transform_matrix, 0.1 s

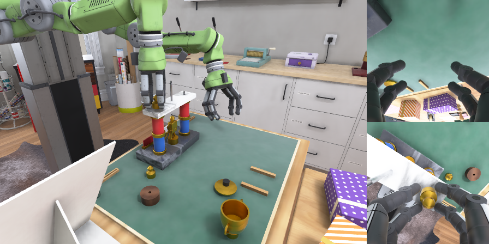R 553 -71 207, 1 0 -100, 56 -83 0, 20, tips 18 -18 147, 18 18 146, -18 17 146, -18 -17 146. L 669 151 113, 38 -20 -90, 48 88 0, 68, tips 18 42 146, 18 -42 146, -18 -42 147, -18 42 146. Base. Camera 935 -497 424, -50 74 -45, 83 56 -1
right matrix: 0.825 0.564 0.009 0.553 0.564 -0.825 0.001 -0.071 0.008 0.004 -1.000 0.207; gripper: 0.020; thumb: 0.018 -0.018 0.147; index: 0.018 0.018 0.146; middle: -0.018 0.017 0.146; ring: -0.018 -0.017 0.146
left matrix: -0.791 0.477 0.382 0.669 0.431 0.879 -0.205 0.151 -0.434 0.003 -0.901 0.113; gripper: 0.068; thumb: 0.018 0.042 0.146; index: 0.018 -0.042 0.146; middle: -0.018 -0.042 0.147; ring: -0.018 0.042 0.146
base: 0.000 0.000 0.000

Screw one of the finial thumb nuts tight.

right matrix: 0.456 0.890 0.006 0.554 0.890 -0.456 0.005 -0.071 0.007 0.003 -1.000 0.207; gripper: 0.017; thumb: 0.019 -0.017 0.147; index: 0.018 0.016 0.147; middle: -0.018 0.016 0.146; ring: -0.018 -0.016 0.146
left matrix: -0.792 0.477 0.382 0.669 0.431 0.879 -0.204 0.151 -0.433 0.003 -0.901 0.113; ring: -0.018 0.042 0.147
